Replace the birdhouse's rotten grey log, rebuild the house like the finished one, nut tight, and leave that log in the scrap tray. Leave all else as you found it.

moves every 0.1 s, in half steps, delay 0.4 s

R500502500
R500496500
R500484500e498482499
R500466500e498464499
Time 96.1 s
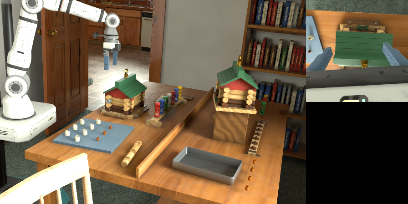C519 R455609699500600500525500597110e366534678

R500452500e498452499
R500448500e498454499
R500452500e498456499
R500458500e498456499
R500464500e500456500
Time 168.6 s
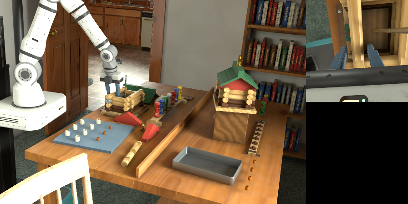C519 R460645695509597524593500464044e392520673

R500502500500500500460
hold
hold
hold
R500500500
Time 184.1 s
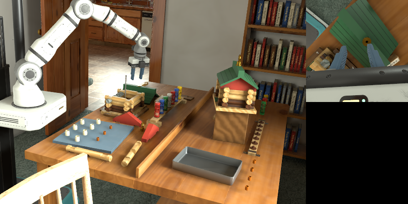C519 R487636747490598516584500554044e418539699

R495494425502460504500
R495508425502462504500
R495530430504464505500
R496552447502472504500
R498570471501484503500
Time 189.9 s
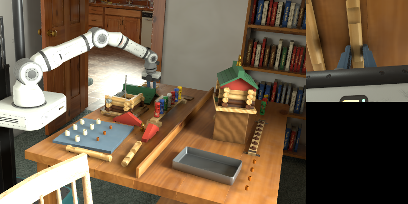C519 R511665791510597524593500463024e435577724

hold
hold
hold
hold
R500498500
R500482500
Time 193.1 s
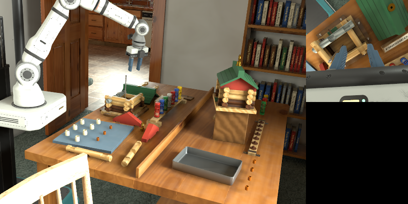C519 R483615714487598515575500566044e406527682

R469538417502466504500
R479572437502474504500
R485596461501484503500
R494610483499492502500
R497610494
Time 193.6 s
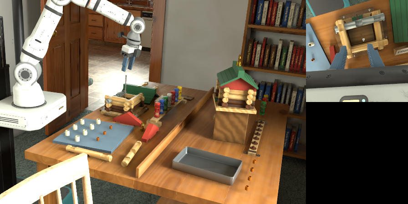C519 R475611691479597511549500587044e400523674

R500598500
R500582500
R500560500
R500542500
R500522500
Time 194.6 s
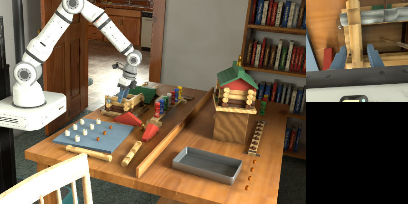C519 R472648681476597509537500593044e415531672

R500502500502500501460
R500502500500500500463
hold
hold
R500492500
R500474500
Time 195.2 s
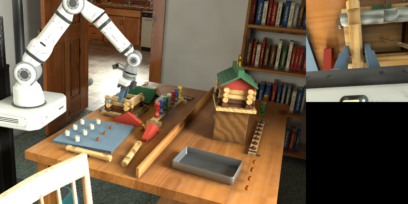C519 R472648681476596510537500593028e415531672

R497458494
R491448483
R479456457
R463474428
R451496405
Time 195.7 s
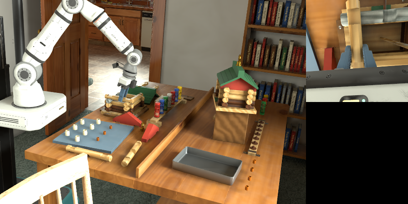C519 R472645681476597510537500593024e414531672

R448508398
R448516398
R448520398
R448520398
R448520398
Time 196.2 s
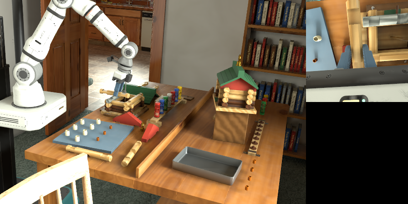C519 R465637668476597510537500593024e404525666

R450520399
R450520399
R450520399
R448520398
R449522396
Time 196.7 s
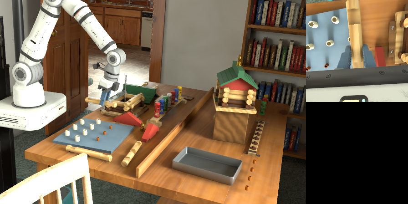C519 R452641642476597510537499593024e399524657

R449520396
R451520397
R451520397
R451522397
R449522396
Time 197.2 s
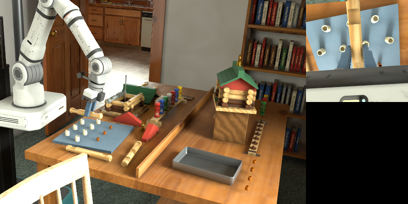C519 R439645616476597510537499593024e396525645

R449522396
R451524397
R452534403
R456546412
R469550433
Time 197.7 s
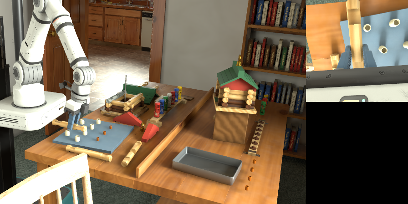C519 R427650590476597510537499593024e394529632

R484548463
R495540488
R499532497
R500522500
R500512500
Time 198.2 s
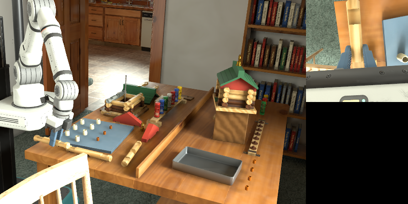C519 R415659567476597510537499593024e393537616

hold
hold
R500506500500500500519
hold
hold
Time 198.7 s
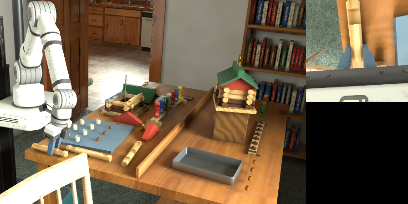C519 R415665565476597510537500593024e395541612

hold
hold
hold
R500490500
R500470500
R503448511498498499500
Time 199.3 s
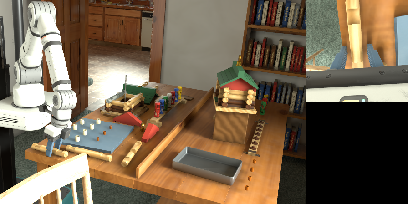C519 R415666565476597510537500593043e395541612

R509436528499492497500
R520436553499484497500
R529444577498476499500
R535456595497470498500
R537464603497468498500
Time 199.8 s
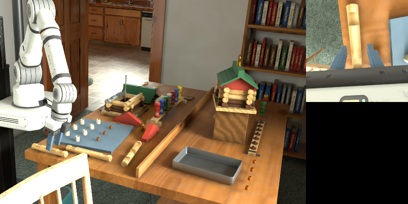C519 R415658566476597509536500593043e393538615

R536468605497468498500
R538470606496468500500
R538472606496466500500
R538472606497466501500
R536472605497468501500
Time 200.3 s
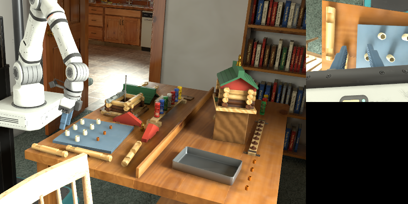C519 R423645588477597501513503599043e390526635

R538472606496468502500
R538472606496468502500
R539472604498468503500
R539470604498468503500
R539470604497468505500
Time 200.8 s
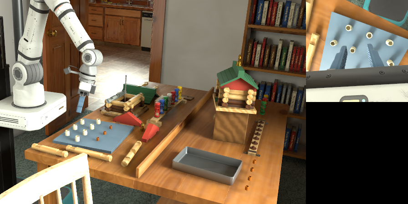C519 R432637615478597489484507598043e385519653

R541470605497468505500
R541472605496468507500
R541472605496468507500
R541470605496470507500
R541470605496470507500
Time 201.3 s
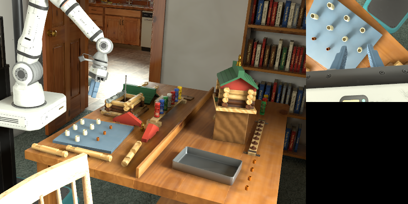C519 R442629642479595479456510589043e381517665

R541470605497468510500
R540472607497468510500
R540472607496470511500
R541472605496470511500
R541472605496470511500
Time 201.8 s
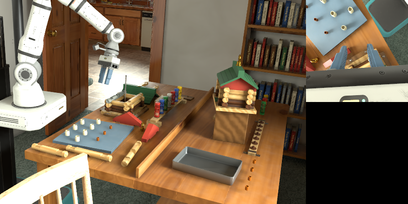C519 R451621669480593469433510573043e384518673

R539484604496470511500
R537506603496470511500
R534542589496476511500
R524578565497482510500
R514604536497490505500
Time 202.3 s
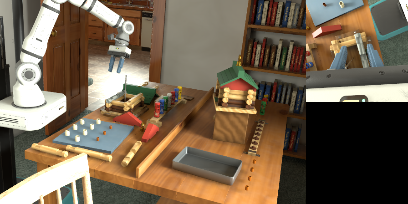C519 R461613696481589460415505552043e394522684

R505616515
R501612503
R500598500503500499500
R500576500
R500556500
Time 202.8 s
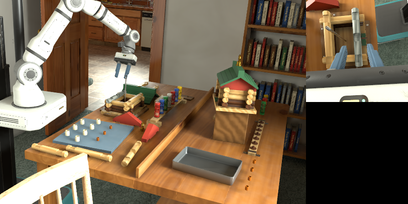C519 R467629713481586453407500537043e408531698

R500534500
R500516500
hold
hold
R500502500500500500460
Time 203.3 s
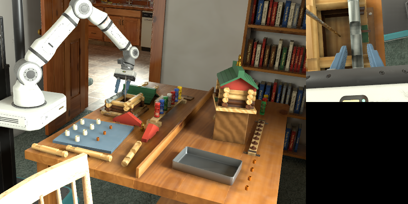C519 R467649713481587454407500537043e416539703

R498502499500500500460
R500502500500500500460
R500502500500500500460
hold
hold
hold
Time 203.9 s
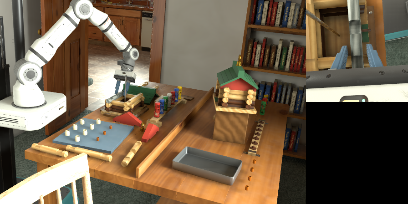C519 R467650713482587454407500537036e417540703

hold
R500492500
R500472500
R498448496500498500500
R493428489500496500500
R485414478502494501500
R479406465503490499500
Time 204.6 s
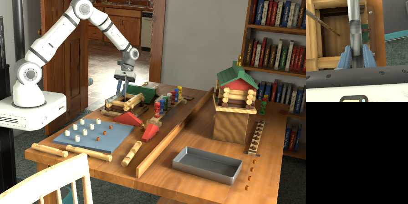C519 R467650713482587454407500537024e417540703

R475404451503486499500
R480406440503482499500
R490418425504480500500
R506436411504478500500
R519460400503476499500
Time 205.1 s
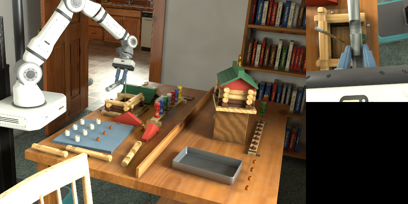C519 R465631709484587454405500533024e406530696

R533484396503474499500
R543506395503474499500
R552522396503474499500
R554532400501476498500
R556534401499476497500
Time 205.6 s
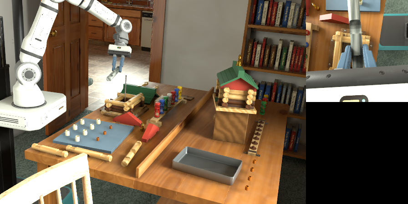C519 R464612689493589456401499515024e391520683

R557534402499476497500
R557534402501478498500
R557536402501478498500
R557536402499478497500
R557534402498476496500
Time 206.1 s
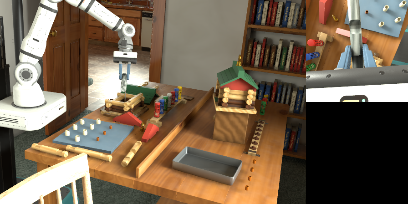C519 R477616663502590457400499493024e393521675

R557534402497478498500
R557534402498478499500
R559536403499478497500
R560534401498478496500
R560534401497478498500
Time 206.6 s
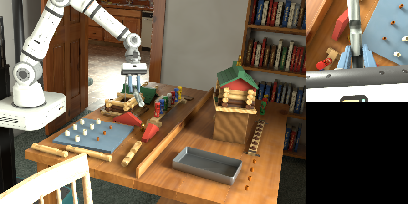C519 R491624638512591459404501473024e403525666

R559534403497478498500
R559534403496478495500
R557534402496478495500
R558534400495480497500
R559534403495480497500
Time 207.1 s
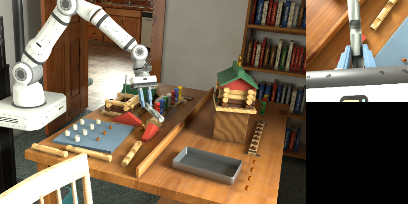C519 R505632612520590461411501455024e415533655

R558534404495480497500
R548530417495482497500
R539524437497486498500
R526514464498492496500
hold
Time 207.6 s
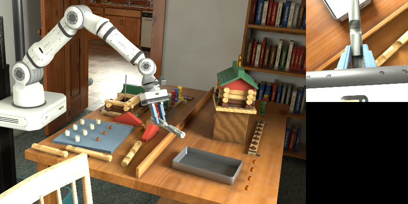C519 R520639587529588463420501439024e426546641

hold
R499502502
hold
R500502500 B503500500
B511500500
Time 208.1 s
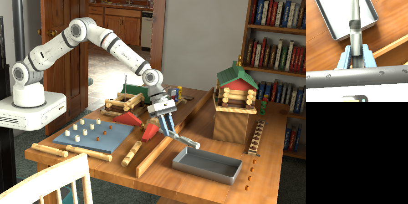C519 R528644574534587464427500432024e431556633

B522500500
B531500500
B535500500
B534500500
B528500500
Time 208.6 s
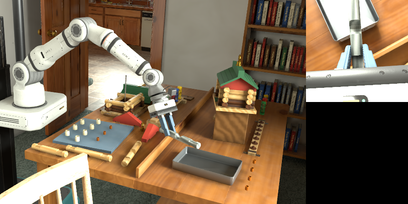C519 R530643573535586464427501432024e433556632

B517500500
hold
hold
hold
hold
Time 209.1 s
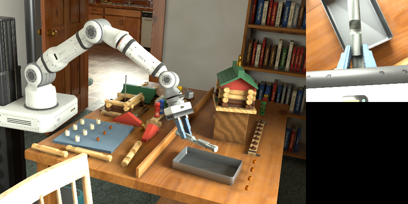C519 R545644569534587464427500432024e448556628

hold
hold
R511510485500496500500
R523518469500492500500
R534536450500490500500
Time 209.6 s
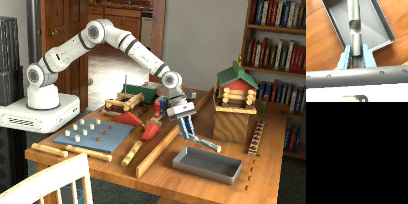C519 R547644569535587464427500432024e450556628

R539548444500488500500
R530562457500490500500
R515566479498494499500
R503556495
R500544500
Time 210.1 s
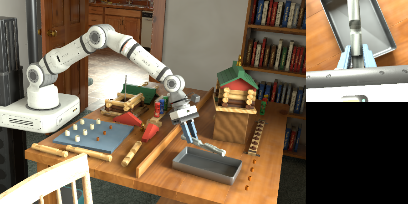C519 R551647564536587465430500428024e453563624

R500534500
R499524502
R497514501
hold
hold
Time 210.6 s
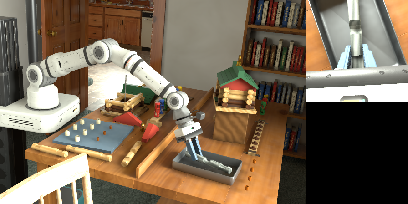C519 R555661558538587467434500425024e457575619

hold
R500504500500500500519
hold
hold
hold
hold
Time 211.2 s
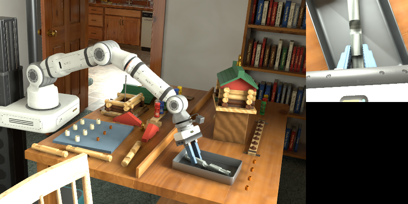C519 R555664558538587467434500425024e458577619

hold
R500492500
R500474500
R498452499
R496440500502502501500
R485446503504510500500
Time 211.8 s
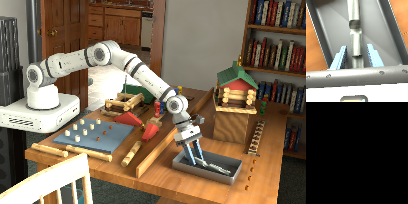C519 R555664558538587467434500425043e458577619

R468466507511522502500
R456480509514530504500
R451488508514534504500
R450492510514534504500
R452490511512534503500
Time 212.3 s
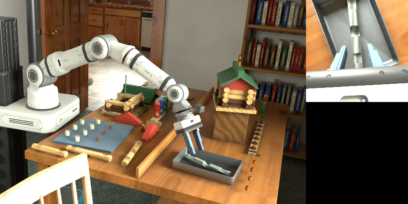C519 R553652558536587467430501428043e456571620

R452490511511534504500
R452490511511534504500
R450490510511534504500
R451490508509534505500
R450490510509536505500
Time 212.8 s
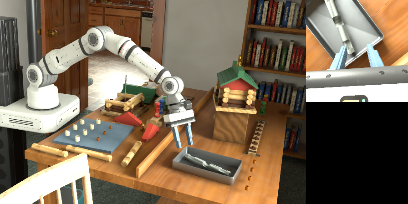C519 R541649561524592469412507452043e451562621

R452492511509536505500
R450490510507536504500
R450490510506536506500
R450490510503536506500
R451490508503536506500
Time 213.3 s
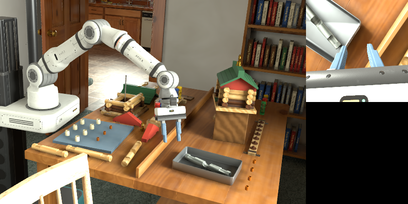C519 R528646563511595471402506482043e447556623

R456490509504532505500
R461492507502528504500
R474496505501518503500
R486500504501510503500
R497500501
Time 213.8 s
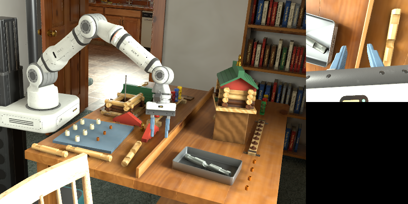C519 R516643566498596474401502514043e443551625

hold
hold
B496500500
B485500500
B470500500
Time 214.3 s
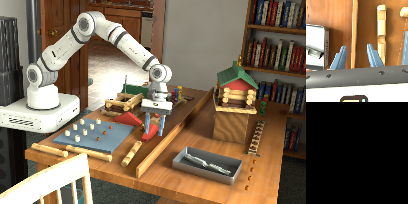C519 R511641566494597475403500525043e441548625

B460500500
B460500500
B468500499
B482500499
hold
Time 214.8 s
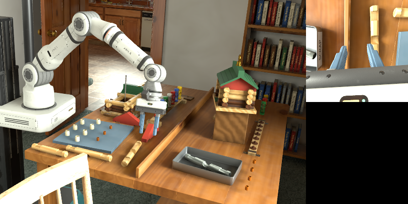C519 R504642568493597475403500525043e436549627

hold
hold
hold
hold
hold
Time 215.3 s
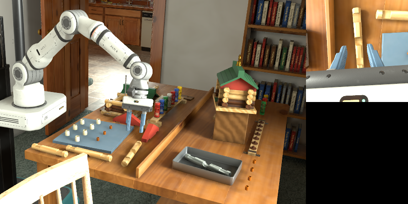C519 R493642571494597475403500525043e423548630

hold
R501520510 B500500500
R501540522
R502564532
R504576533
R504582525
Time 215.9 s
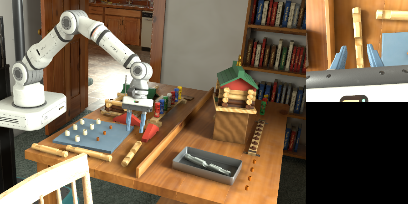C519 R493641571494597475403500525043e423549630

R502574513
R500556504
R499540502
R499522502
hold
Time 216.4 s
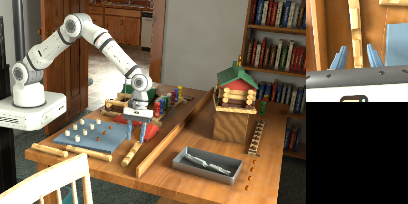C519 R494657578493597475403500525043e427552631

hold
hold
hold
R500500500500502500460
R500500500500502500460
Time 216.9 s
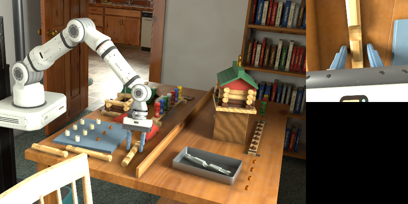C519 R494665578494597475403500525043e430556629

R500502500500500500460
R500502500500500500460
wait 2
R500498500
R500482500
R499458502
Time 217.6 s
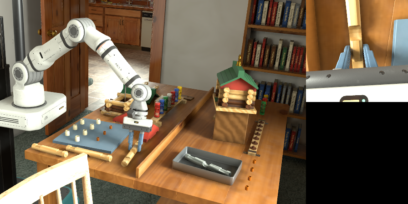C519 R494665578493597475403500526025e430556629

R496428511
R494410526
R491406548
R487416569500502500500
R481434588
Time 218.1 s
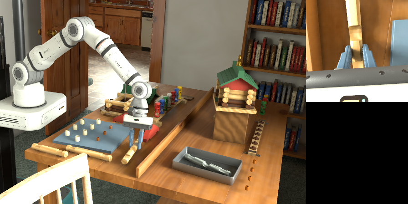C519 R494661578493597475403500526024e429554630

R478448601
R477460607502504501500
R479466608
R478468610502504501500
R478468610
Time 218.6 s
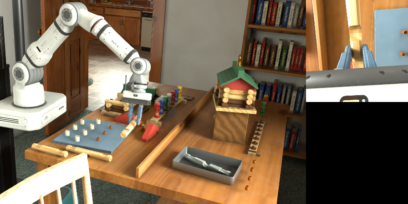C519 R491640592494597475404501527024e420540641

R478468610500504500500
R478470610
R478468610
R479468611502502501500
R480468609502504501500
